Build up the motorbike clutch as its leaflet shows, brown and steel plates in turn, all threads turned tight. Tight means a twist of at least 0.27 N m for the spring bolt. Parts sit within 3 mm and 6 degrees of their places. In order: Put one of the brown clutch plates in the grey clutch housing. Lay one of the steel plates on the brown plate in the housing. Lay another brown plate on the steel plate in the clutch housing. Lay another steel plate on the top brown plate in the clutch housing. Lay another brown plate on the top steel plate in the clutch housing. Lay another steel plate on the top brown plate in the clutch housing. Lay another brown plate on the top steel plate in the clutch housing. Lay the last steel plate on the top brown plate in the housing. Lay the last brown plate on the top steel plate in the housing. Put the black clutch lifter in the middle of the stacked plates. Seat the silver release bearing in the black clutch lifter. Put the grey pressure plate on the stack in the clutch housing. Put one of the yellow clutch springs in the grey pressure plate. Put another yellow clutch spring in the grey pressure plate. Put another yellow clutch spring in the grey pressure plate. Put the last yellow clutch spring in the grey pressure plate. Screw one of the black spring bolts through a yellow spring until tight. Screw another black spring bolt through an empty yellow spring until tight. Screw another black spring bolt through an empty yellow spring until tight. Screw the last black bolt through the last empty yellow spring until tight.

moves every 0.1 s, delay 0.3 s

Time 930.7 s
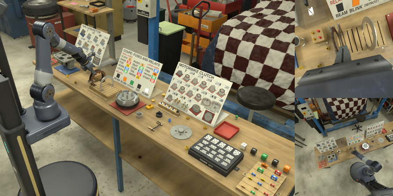C532 R408739704535587535572499431003e359629629

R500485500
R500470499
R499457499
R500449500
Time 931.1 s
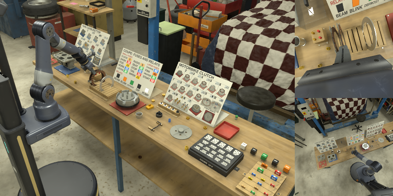C532 R408738704535587535572499431003e359629628

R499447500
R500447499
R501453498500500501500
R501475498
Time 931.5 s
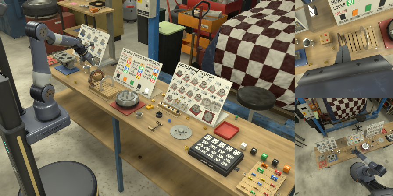C532 R408718704536587535572499431000e354626618

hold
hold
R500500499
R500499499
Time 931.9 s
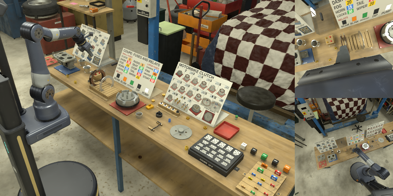C532 R408702704535587535572499431000e350625611

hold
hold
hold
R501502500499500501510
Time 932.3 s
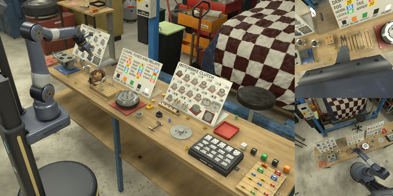C532 R408702704535587535572499430000e350625611

R503512502494500506507
R506523505489500511505
R509530508486500514500
R509532508484500515509
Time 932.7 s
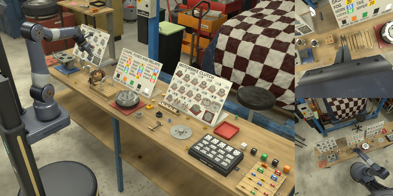C532 R408703704534587535572499430004e351625612

R508534507484500515500
R507534506485500514500
R506530504490500510500
R503523502495501505500
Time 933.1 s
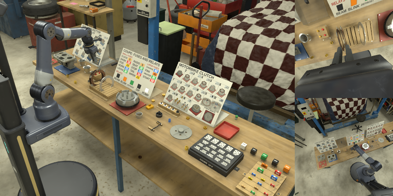C532 R412717707513598512572499430014e361629629

R500512499
R500504499500500500500
R500499499
hold
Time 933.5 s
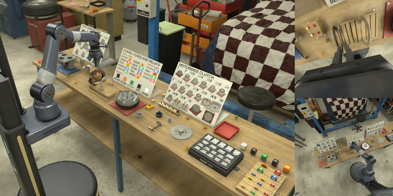C532 R414729709500600498571499430014e371637643

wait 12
R499506498
R499512498
R499513498
R500511499
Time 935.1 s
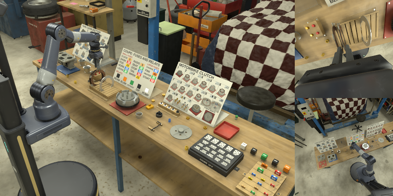C532 R414729709501600499572499430014e371637644

R500507499
hold
hold
R500499499501500500486
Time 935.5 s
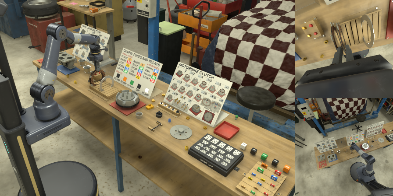C532 R414735709501600499572499430014e372638645

hold
hold
hold
hold
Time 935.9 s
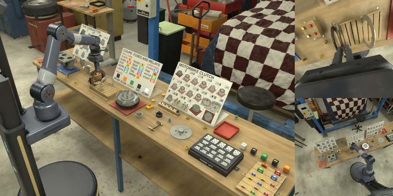C532 R414735709501600499572499430010e372638645

hold
R499484499
R499467499
R499454499500499500500
R500448499
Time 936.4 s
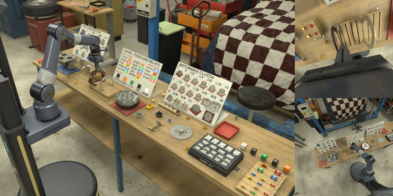C532 R414735709501600500572499430003e372638645

R500446499
R500445499
R501447497501501501500
R503452493504502501500
